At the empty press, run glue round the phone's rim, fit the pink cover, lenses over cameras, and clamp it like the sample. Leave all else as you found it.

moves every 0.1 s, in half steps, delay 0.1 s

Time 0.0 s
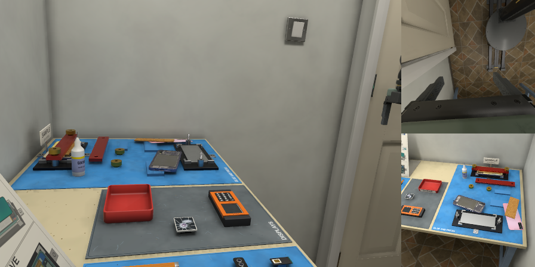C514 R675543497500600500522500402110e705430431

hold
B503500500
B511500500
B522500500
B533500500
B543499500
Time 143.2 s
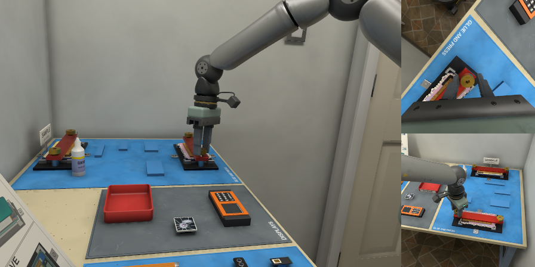C514 R506560448498600494456494411040e577459415

hold
hold
R500500500500500500495
hold
hold
R500500500500550500500
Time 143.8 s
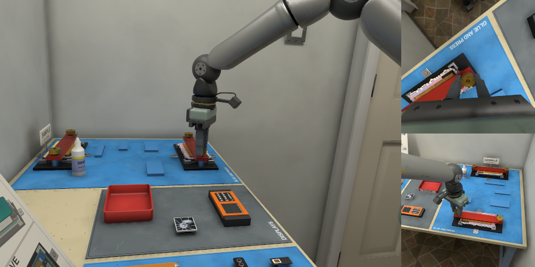C514 R506561448500600500471500404029e577459413

R500500500500598500500
R500500500500612500500
R500500500500612500500
R499500498500612500500
R499500498500612500500
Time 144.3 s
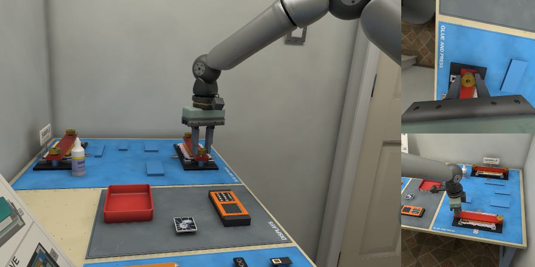C514 R506561448500600500403500475029e573460405

R499500498500612500500
R499500498500612500500
R499500498500614500500
R497500499500614500500
R497500499500612500500
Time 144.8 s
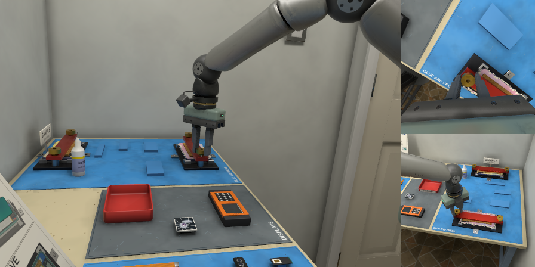C514 R506561448500600500433500575029e569463397

R497500499500612500500
R497500499500612500500
R497500499500596500511
R497500499500516500500
R500500500500430500500
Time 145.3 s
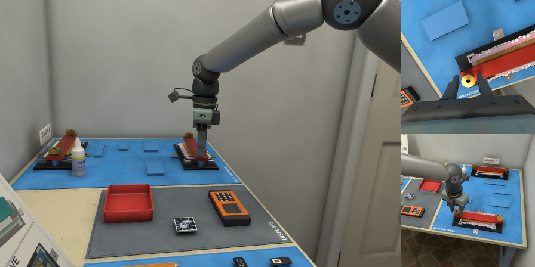C514 R505561448500600500503500600040e566466391

R501500502500392500500
R501500502500384500500
R500502500500386500500
R500500500500386500500
R500500500500384500500
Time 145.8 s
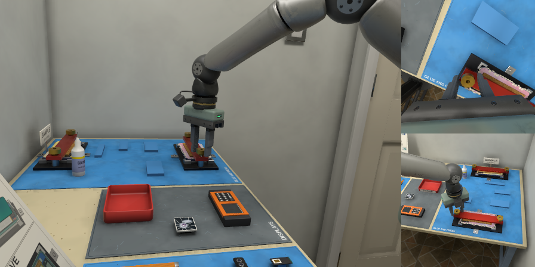C514 R506561448500600500413500550040e570462399

R500498500500386500500
R500500500500386500500
R500500500500386500500
R501500502500386500500
R500500500500386500500
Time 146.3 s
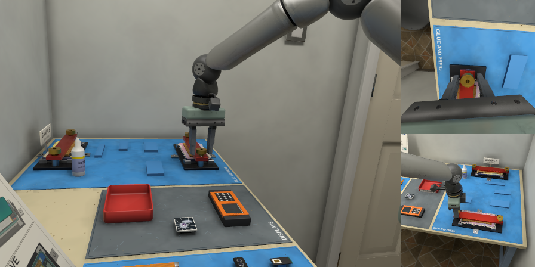C514 R505561448500600500411500454040e574460406

R500500500499386498500
R500500500499386498500
R500500500500386500500
R500500500500384500500
R500500500500386500500
